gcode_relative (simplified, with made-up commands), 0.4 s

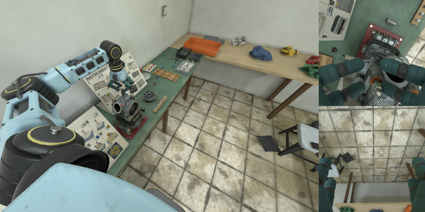R 420 -340 1137, 34 0 -94, 0 100 0, 112, tips 19 -66 131, 19 66 131, -19 66 131, -19 -66 131. L 445 479 1025, 0 1 -100, 40 -92 -1, 18, tips 19 17 109, 19 -17 109, -19 -17 109, -19 19 110. Base. Head 31 49. Camera 121 41 1465, 56 34 -75, 52 -85 0

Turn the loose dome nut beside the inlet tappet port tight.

T1 G91 G1 X-1.1 Y0.0 Z0.4
T2 G91 G1 X10.3 Y-13.7 Z0.0 A0.0 B0.0 C0.0 S17.4
